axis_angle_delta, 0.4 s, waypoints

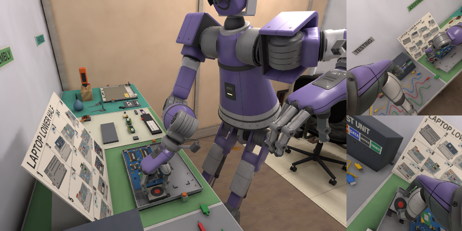R 465 80 43, 2 6 -100, 96 -27 0, 24, tips 15 22 124, 16 77 125, 7 45 63, -10 43 56. L 324 381 317, 0 0 -100, -90 44 0, 96, tips 15 12 123, 21 -106 124, 4 -106 125, -13 -107 122. Base. Camera 717 509 528, -54 -72 -43, -80 60 -1

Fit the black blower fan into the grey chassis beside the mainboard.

right position: -0.1 -1.0 -0.5; rotation: 0.44 -0.90 -0.04 0.7; gripper: 0.9; thumb: 0.1 1.1 -0.2; index: 0.1 -1.0 -0.1; middle: 0.0 0.0 0.0; ring: 0.0 0.0 0.0
base: 0.0 0.0 0.0
